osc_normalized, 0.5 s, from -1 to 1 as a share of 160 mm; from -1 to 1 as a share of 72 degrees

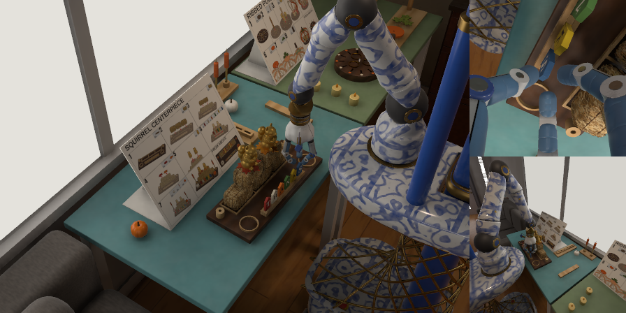R 316 98 101, -7 2 -100, 100 -7 -7, 21, tips 0 -18 147, 16 9 147, -16 9 147. Base. Camera -210 1245 1320, 40 -60 -70, -83 -55 -1

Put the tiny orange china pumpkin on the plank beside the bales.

[-0.001, 0.003, 0.530, 0.000, 0.000, 0.000, 0.70, 0.000, 0.000, 0.000, 0.000, 0.000, 0.000, 0.000, 0.000, 0.000, 0.000, 0.000, 0.000]
